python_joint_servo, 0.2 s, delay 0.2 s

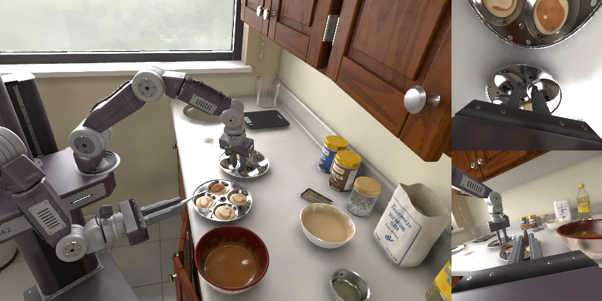R joints -31 52 105 134 77 17, 447 259 103, 25 97 5, 97 -25 -1, 13. L joints 46 41 75 -20 56 72, 349 594 26, -10 30 -95, -95 -32 0, 24. Torso joints 603. Camera 928 -41 652, -60 58 -55, 67 74 5
right.servo_j([-0.545, 0.912, 1.836, 2.347, 1.345, 0.290])
right.gripper.move(0.013)
left.servo_j([0.807, 0.711, 1.315, -0.340, 0.985, 1.263])
left.gripper.move(0.024)
torso.move(0.603)

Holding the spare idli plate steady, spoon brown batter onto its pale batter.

right.servo_j([-0.761, 0.860, 2.125, 2.523, 1.495, 0.105])
right.gripper.move(0.000)
left.servo_j([0.807, 0.715, 1.314, -0.340, 0.982, 1.263])
